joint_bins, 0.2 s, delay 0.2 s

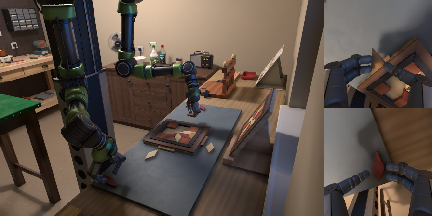R joints 43 -20 109 37 -104 71, 286 -322 37, 0 0 -100, -32 -95 0, 32, tips 0 -25 129, 12 24 131, -12 24 131. L joints 13 -16 110 36 -76 114, 399 229 63, 1 1 -100, 64 -77 0, 21, tips 0 19 129, 12 -19 131, -12 -19 130. Torso joints 786. Base. Camera 785 -806 581, -45 80 -39, 88 47 -5

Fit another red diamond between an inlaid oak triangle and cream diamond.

128 128 128 128 128 128 65 128 128 128 128 128 128 128 128 128 112 131 122 130 117 110 13 128 128 128 128 128 128 128 128 128 128 128 128 128
